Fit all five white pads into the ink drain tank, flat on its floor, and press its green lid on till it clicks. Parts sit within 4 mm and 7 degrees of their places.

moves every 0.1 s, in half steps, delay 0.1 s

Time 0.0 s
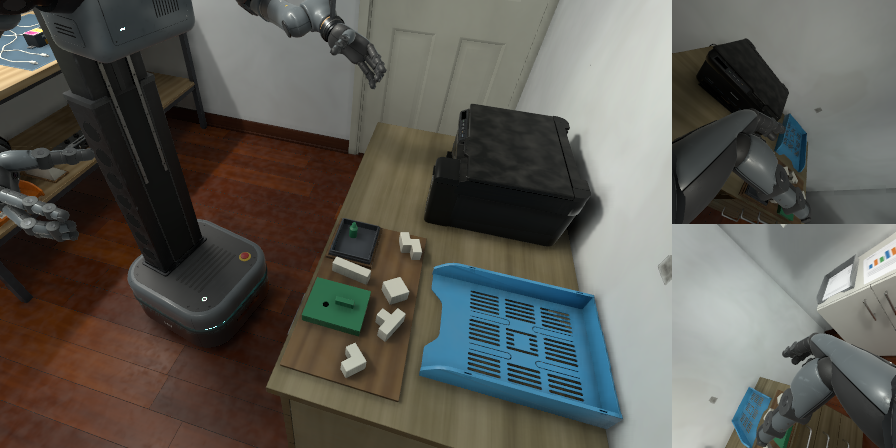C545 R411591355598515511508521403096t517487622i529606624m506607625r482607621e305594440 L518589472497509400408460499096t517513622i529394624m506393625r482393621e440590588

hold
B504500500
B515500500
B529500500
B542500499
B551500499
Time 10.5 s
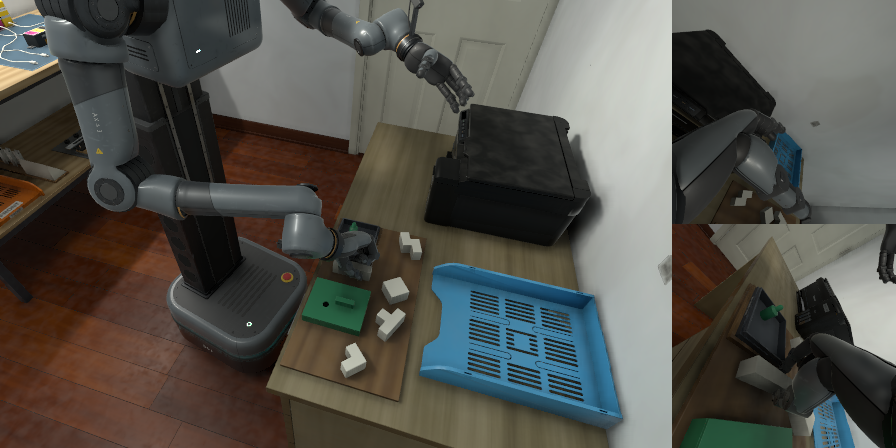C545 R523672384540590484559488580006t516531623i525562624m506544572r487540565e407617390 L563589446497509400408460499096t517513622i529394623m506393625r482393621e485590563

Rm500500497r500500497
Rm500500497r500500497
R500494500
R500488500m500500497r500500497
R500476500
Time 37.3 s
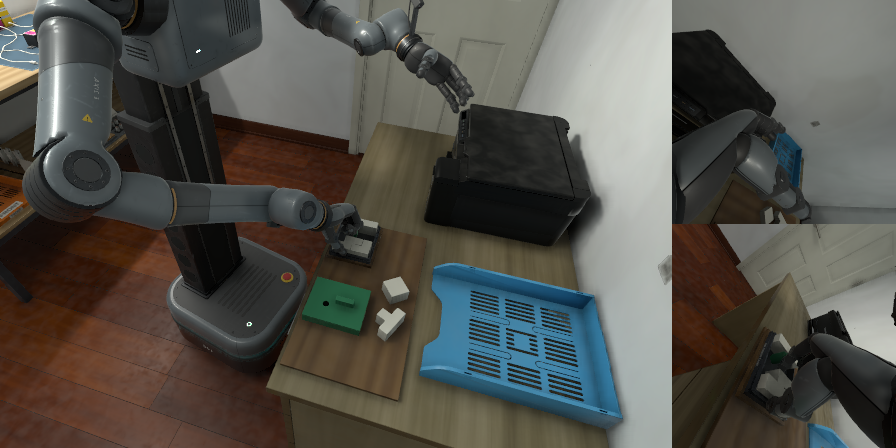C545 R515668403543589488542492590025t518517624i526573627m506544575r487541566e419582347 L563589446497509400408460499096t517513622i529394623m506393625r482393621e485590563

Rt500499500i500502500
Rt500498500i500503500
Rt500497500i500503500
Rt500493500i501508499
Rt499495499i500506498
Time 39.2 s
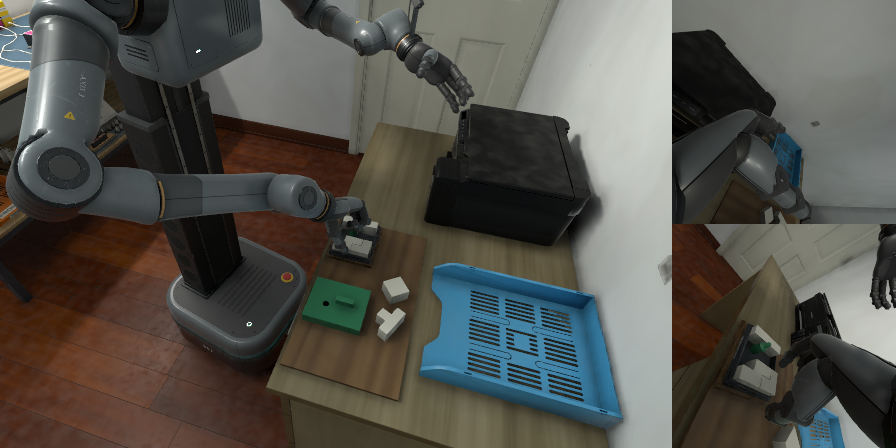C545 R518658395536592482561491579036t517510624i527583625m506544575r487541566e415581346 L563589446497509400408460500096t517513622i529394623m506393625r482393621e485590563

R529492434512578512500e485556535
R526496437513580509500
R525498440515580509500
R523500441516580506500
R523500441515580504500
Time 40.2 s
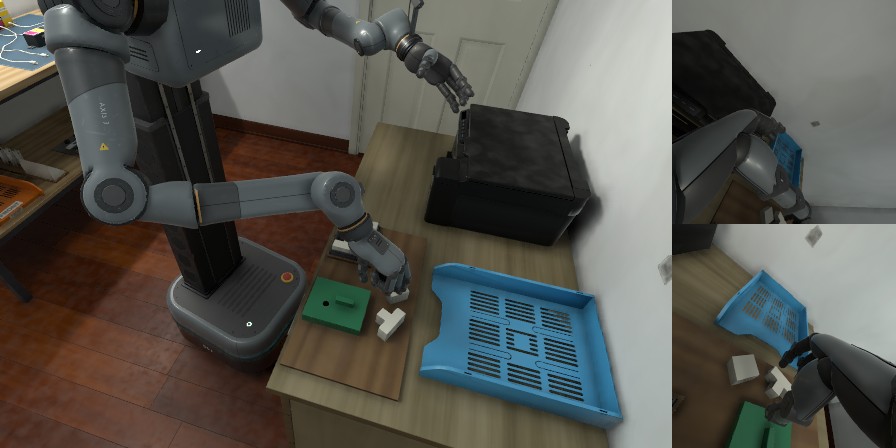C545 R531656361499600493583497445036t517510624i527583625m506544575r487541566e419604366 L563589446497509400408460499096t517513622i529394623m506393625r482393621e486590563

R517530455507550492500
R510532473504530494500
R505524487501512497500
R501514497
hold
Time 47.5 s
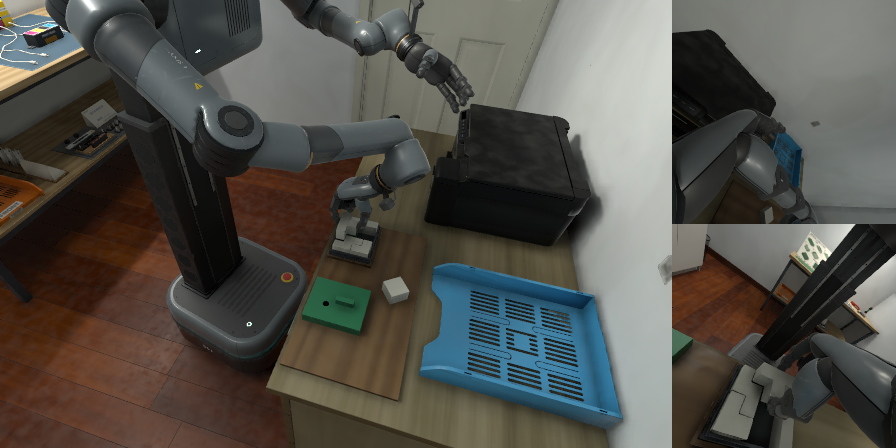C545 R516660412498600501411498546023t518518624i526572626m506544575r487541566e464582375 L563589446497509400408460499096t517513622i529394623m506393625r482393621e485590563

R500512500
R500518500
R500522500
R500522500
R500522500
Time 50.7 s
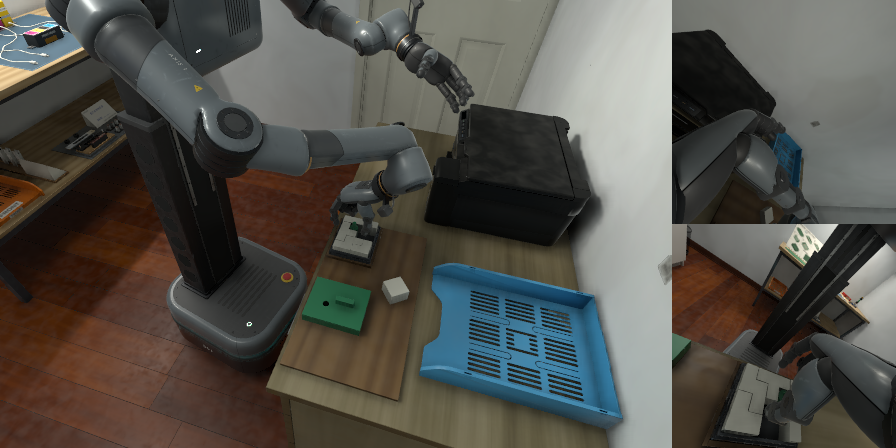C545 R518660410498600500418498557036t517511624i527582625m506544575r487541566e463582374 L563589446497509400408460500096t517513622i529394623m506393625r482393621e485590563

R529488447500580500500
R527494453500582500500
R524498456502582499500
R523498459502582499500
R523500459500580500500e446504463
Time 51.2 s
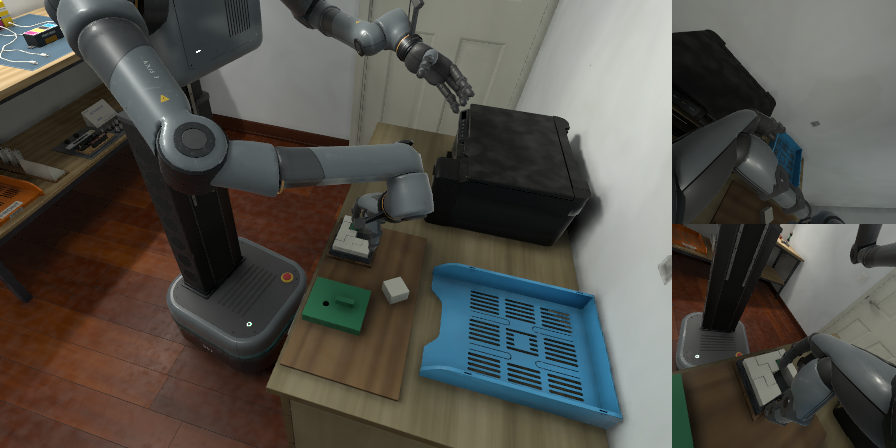C545 R525656397498600502477498597036t517511624i527582625m506544575r487541566e452582362 L563589446497509400408460500096t517513622i529394623m506393625r482393621e486590563

R523500459499580498500e444500464
R523502459499580498500
R523502459499582498500
R523500459499582498500
R525502458499582498500
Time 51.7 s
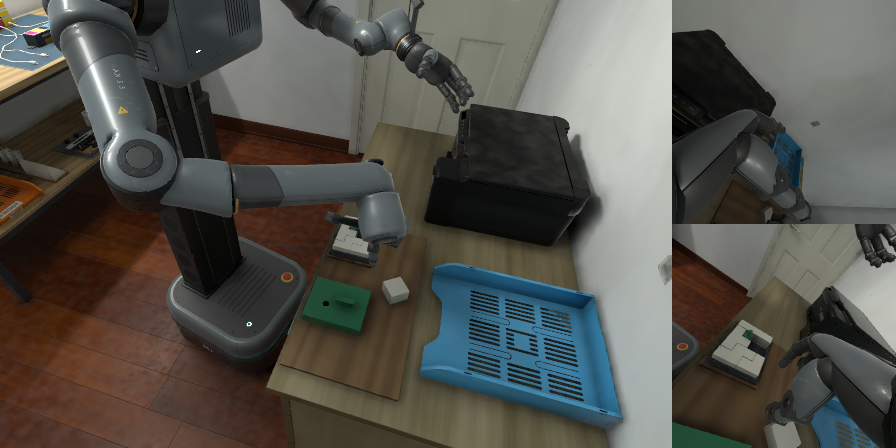C545 R532656385500600502551498586036t517511624i527583625m506544575r487541566e438583353 L563589446497509400408460500096t517513622i529394623m506393625r482393621e486590563

R527506454499580498500
R529514454499578498500
R524526462499566498500
R518534472499552498500
R510532484499530498500
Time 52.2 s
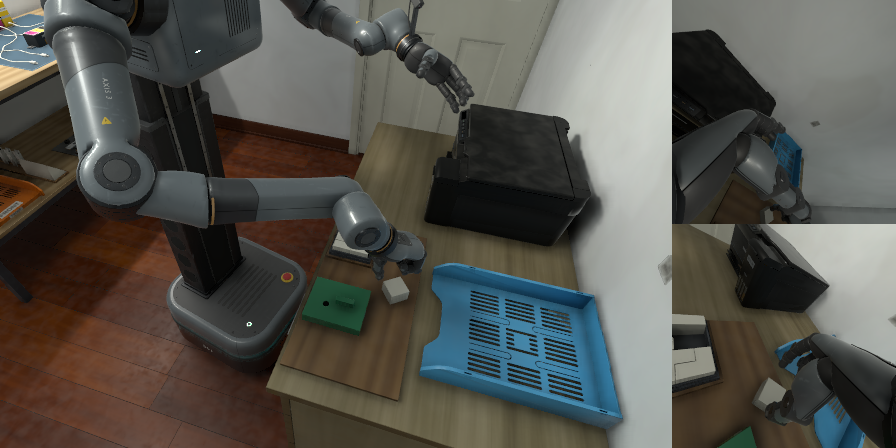C545 R540658373502600502595498530036t517511624i527583625m506544575r487541566e430588354 L563589446497509400408460499096t517513622i529394623m506393625r482393621e486590563

R505522496
R500512500498500501500
hold
hold
hold
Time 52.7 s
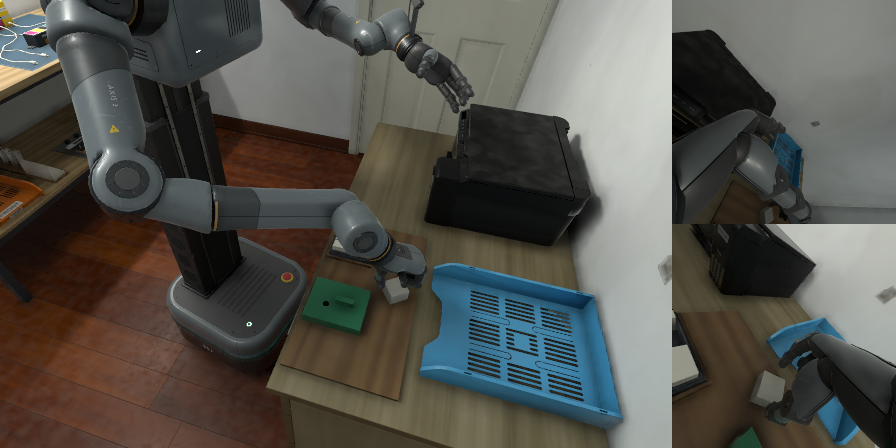C545 R541663371502600501598498518036t517511624i527583625m506544575r487541566e430592357 L563589446497509400408460499096t517513622i529394623m506393625r482393621e485590563

hold
hold
R501500502
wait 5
R500500500
hold
hold
R502514499
R504526498497500499500
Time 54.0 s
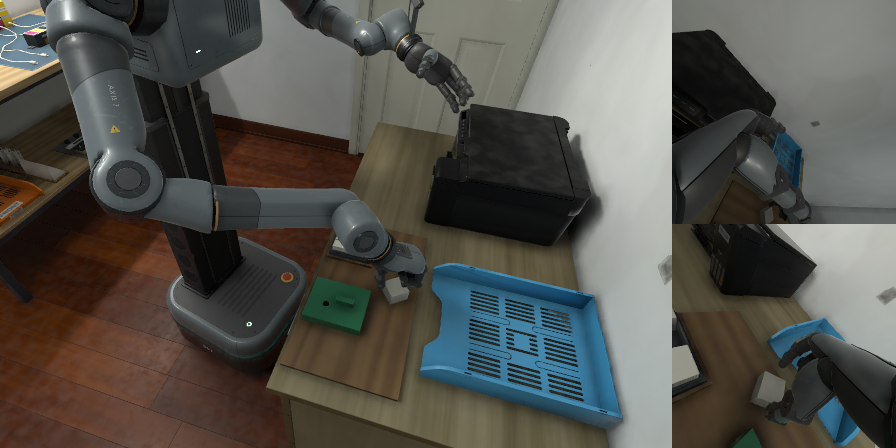C545 R541663371502600501598498518036t517511624i527583625m506544575r487541566e431592357 L563589446497509400408460499096t517513622i529394623m506393625r482393621e485590563

R502526499
R499520498500500500500
hold
R500502500
hold
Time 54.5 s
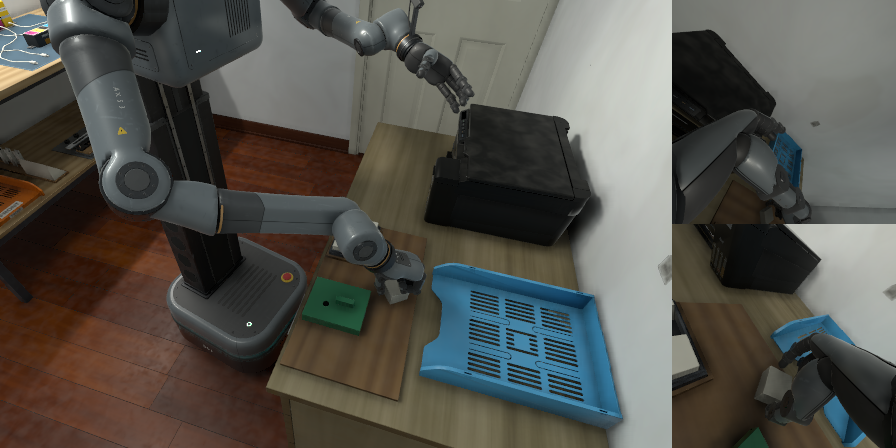C545 R541669371502600501598498518036t517511624i527583625m506544575r487541566e432594359 L563589446497509400408460499096t517513622i529394623m506393625r482393621e485590563

hold
Rt501507500i499493500
Ri500495501
Ri500495501
Ri499495501
Ri499493500
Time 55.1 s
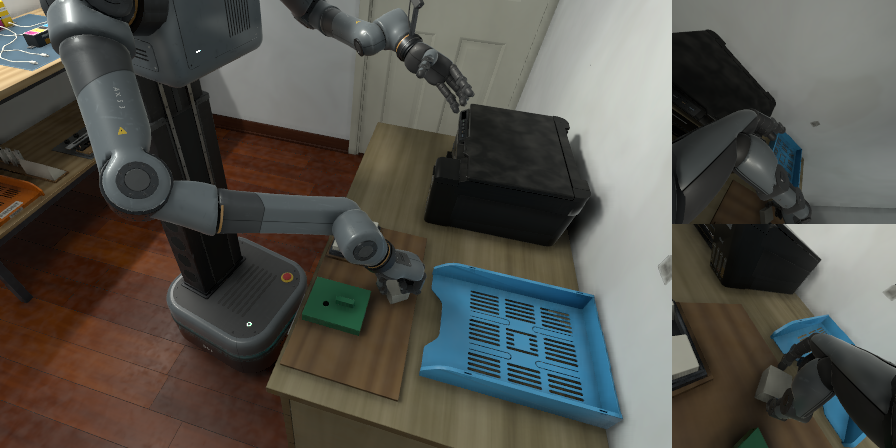C545 R541669371502600501598498518027t518517624i526577626m506544575r487541566e432594359 L563589446497509400408460499096t517513622i529394623m506393625r482393621e485590563

Ri499492499
Ri499491499
Rt500502499i499491498
Rt500504499i499491498
Rt501507498i499492498
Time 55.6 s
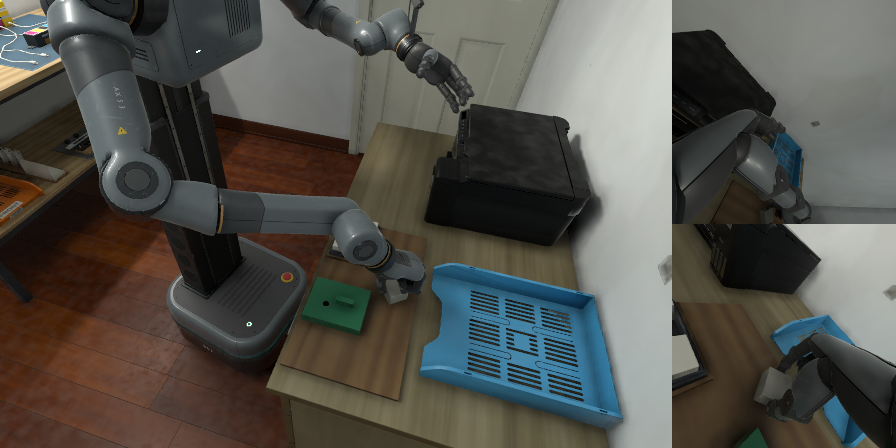C545 R541669371502600501598498518026t517514624i526570626m506544575r487541566e432594359 L563589446497509400408460499096t517513622i529394623m506393625r482393621e485590563

Rt502510498i499492498
Rt502513498
R500498500
R500492500
R500484500
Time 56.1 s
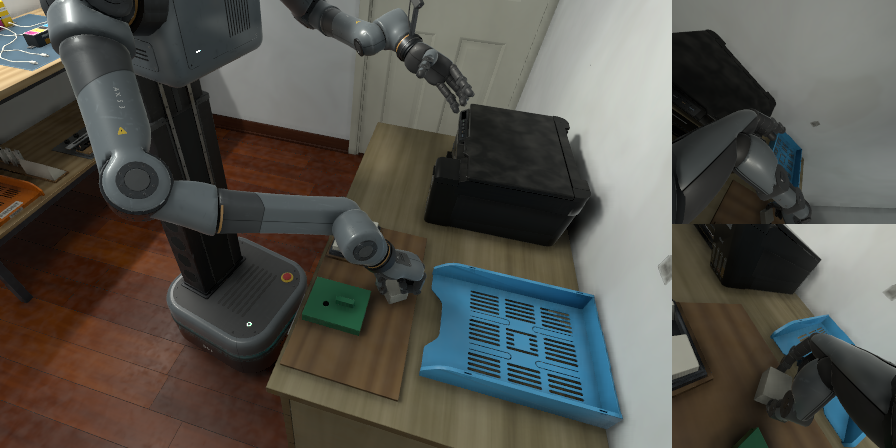C545 R541669371502600501598498518024t518516623i526570625m506544575r487541566e432594359 L563589446497509400408460499096t517513622i529394623m506393625r482393621e485590563

R500470500
R500456504
R494444516500496500500
R488438536500488500500
R478452567500464500500
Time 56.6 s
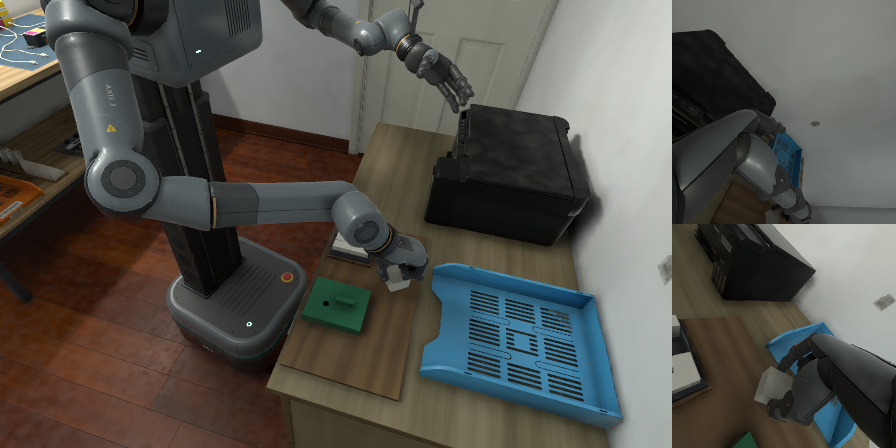C545 R541658373502600500598498520024t518516623i526570625m506544575r487541566e430591356 L563589446497509400408460500096t517513622i529394623m506393625r482393621e485590563

R470470593501440502500
R467488601501426502500
R468496598501422502500
R469506596501426502500
R471512590503434501500
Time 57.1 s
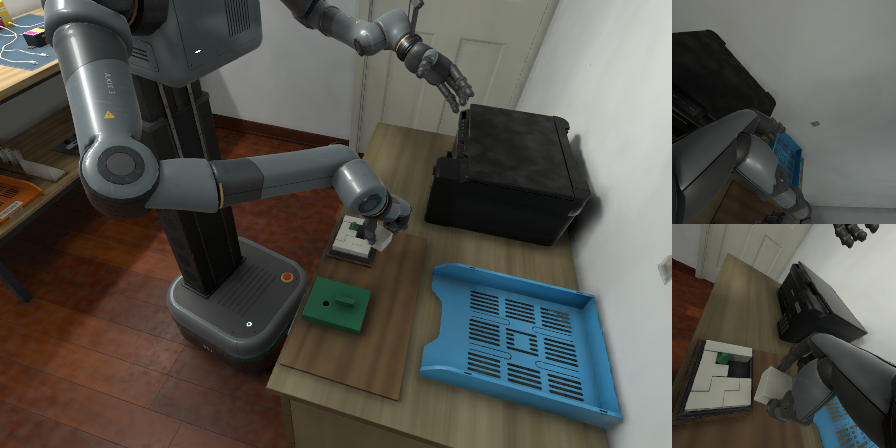C545 R532652398502600501570498571024t518516623i526570625m506544575r487541566e433584352 L563589446497509400408460499096t517513622i529394623m506393625r482393621e485590563

R478522567503454501500
R487530543501474502500
R494528520500488500500
R498520505
R498510501
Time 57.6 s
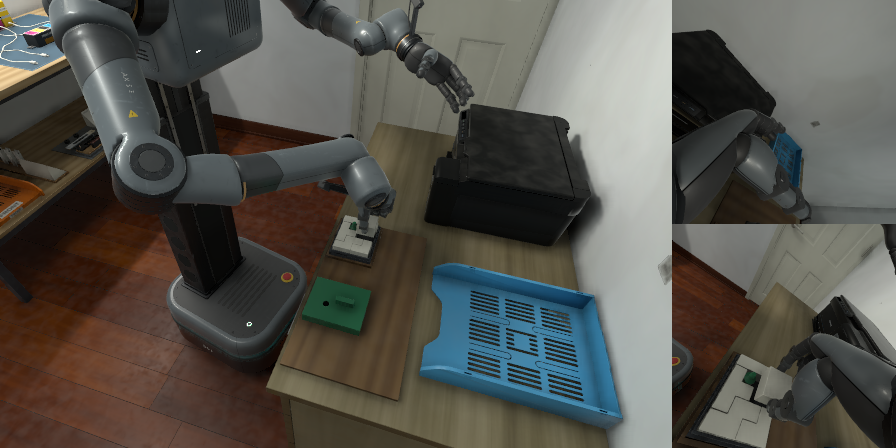C545 R528658411501600502545498589024t518516623i526570625m506544575r487541566e440586356 L563589446497509400408460499096t517513622i529394623m506393625r482393621e485590563

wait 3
R500500500
hold
hold
R501502502
R501506502
R501510502
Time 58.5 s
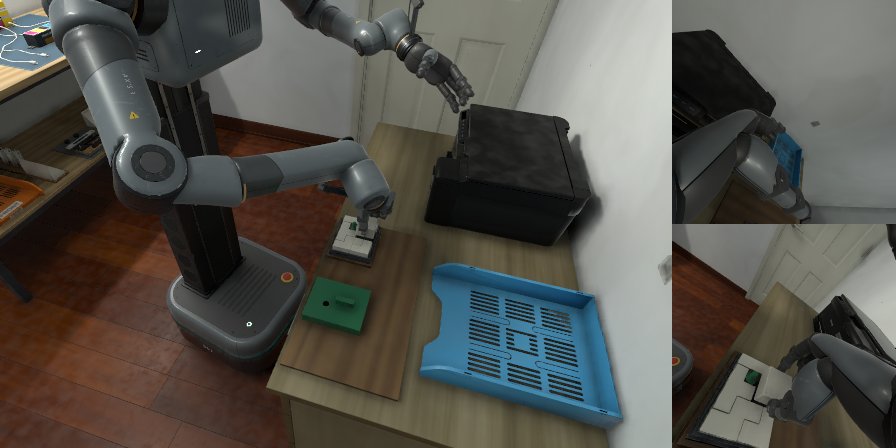C545 R528659411501600502545498589024t518516623i526570625m506544575r487541566e440586357 L563589446497509400408460499096t517513622i529394623m506393625r482393621e485590563

R500512500
R500516500
R498518501
R500516500
R500510500
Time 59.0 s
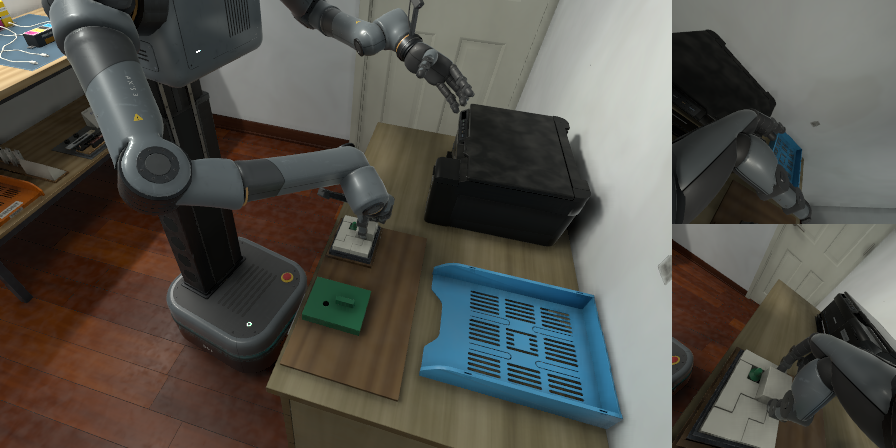C545 R528663411501600502545498589024t518516623i526570625m506544575r487541566e440588358 L563589446497509400408460499096t517513622i529394623m506393625r482393621e485590563

R500506500
R500502500
hold
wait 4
Rt500501500i500495499
Rt500499500i500499500
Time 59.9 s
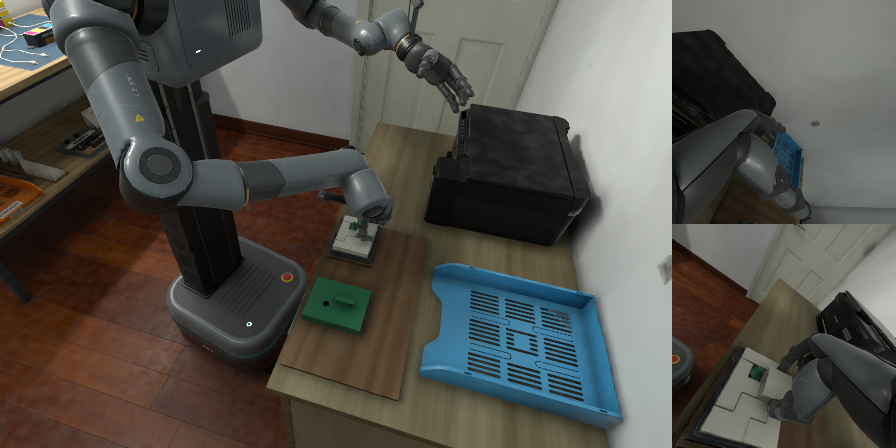C545 R528665411501600502545498589024t518516623i526570625m506544575r487541566e440589359 L563589446497509400408460499096t517513622i529394623m506393625r482393621e485590563

Ri500501500
Rt500499500i500502500
Rt500499500i500503500
Rt500498500i500503500
Rt500495500i501508499
Rt500497500
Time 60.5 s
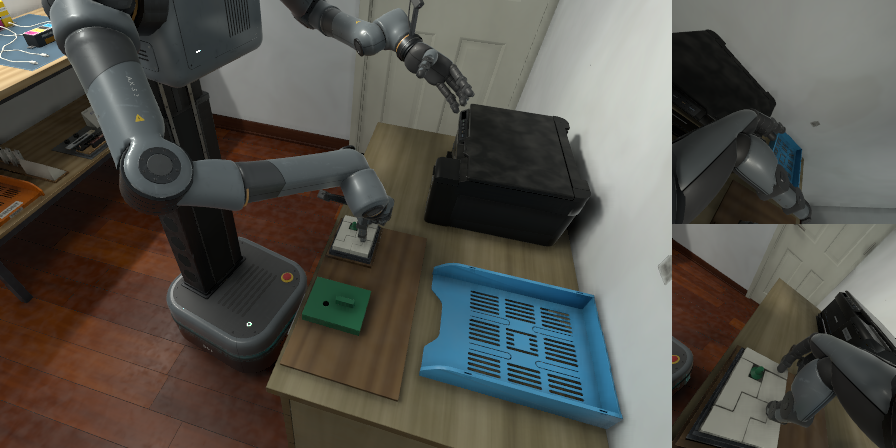C545 R528664411501600502545498589029t517513623i526574626m506544575r487541566e440589359 L563589446497509400408460499096t517513622i529394623m506393625r482393621e485590563

Rt500500501
Rt500503500i500501500
R500490500
R500472500e501484488
R500462500
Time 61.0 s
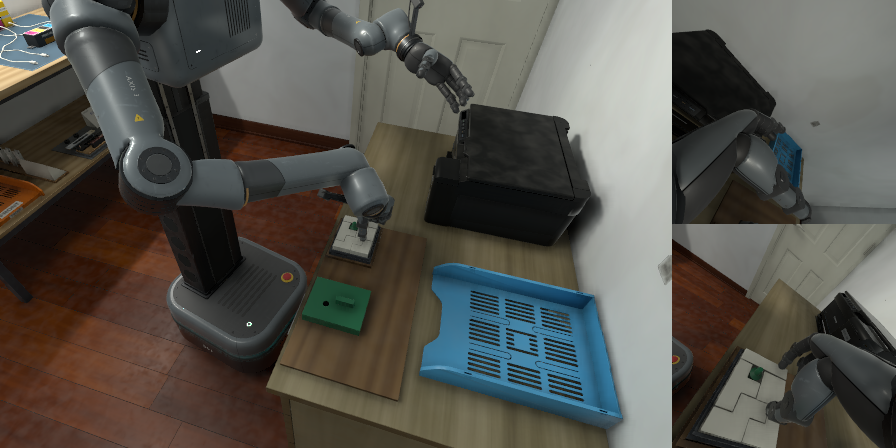C545 R528663411501600502545498589032t517513623i527580625m506544575r487541566e440588358 L563589446497509400408460499096t517513622i529394623m506393625r482393621e485590563

R500462500
R498472501
hold
R500498500
hold
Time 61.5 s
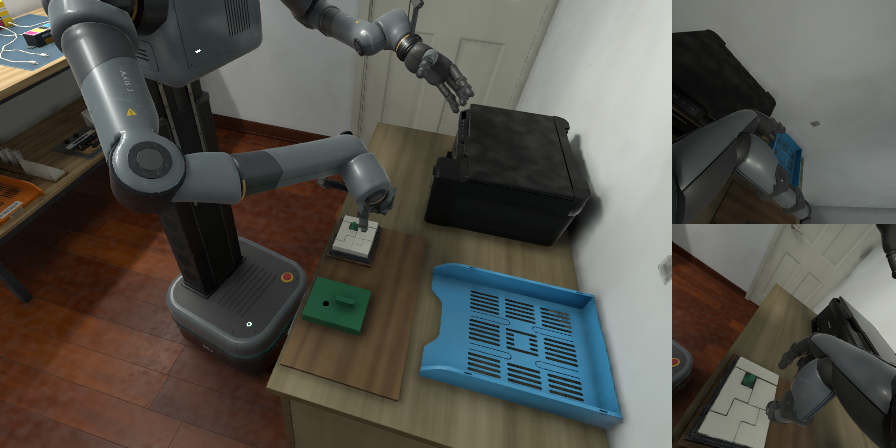C545 R528656411501600502545498589032t517513623i527580625m506544575r487541566e440585355 L563589446497509400408460499096t517513622i529394623m506393625r482393621e485590563

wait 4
Rt500499501i500501501m500500501
Rt499493501i501508501m500501511
Rt499484501i501514501m500510531
Rt500479499i502521499m500538546
Rt501481498i502519497m500560537
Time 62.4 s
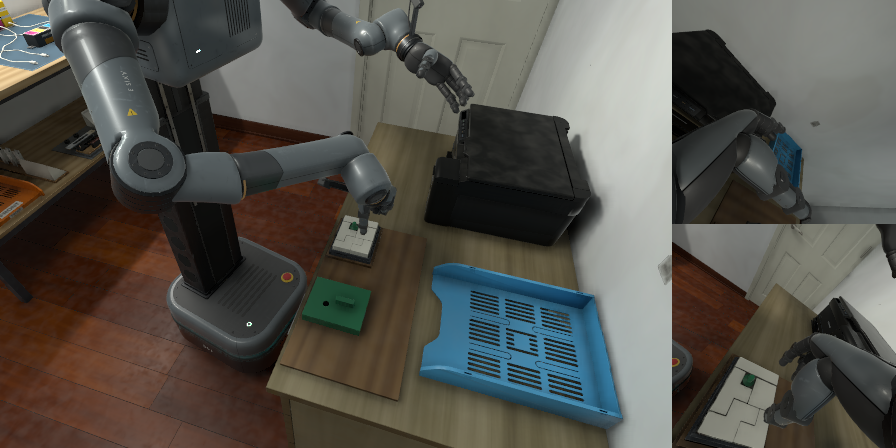C545 R528656411501600502545498589049t516503624i528590626m506547596r487541566e440585355 L563589446497509400408460499096t517513622i529394623m506393625r482393621e485590563

Rm500553518
Rt500494499m500527502
Rm500511499
hold
R497498495t500506502i500497500m500494500
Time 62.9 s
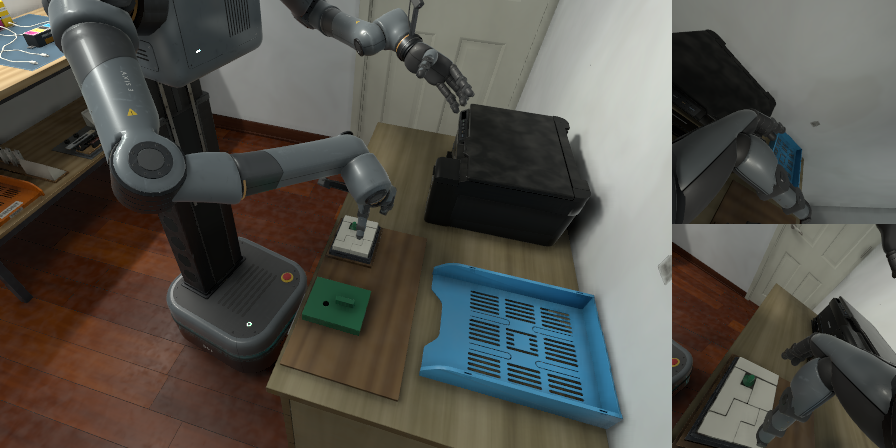C545 R528656411501600502545498589096t517487622i529602625m506605625r487541566e440585356 L563589446497509400408460499096t517513622i529394623m506393625r482393621e485590563

R493498485500498500500t500512502i499491500m500488500
R485498463500496500500t500515502i499491500m500488500
R476498434500494500500t500511500i499493498m500488500
R468498411501492502500t500509499i499493499m500488500
R465500400501490502500t500510499i499490499m500488500
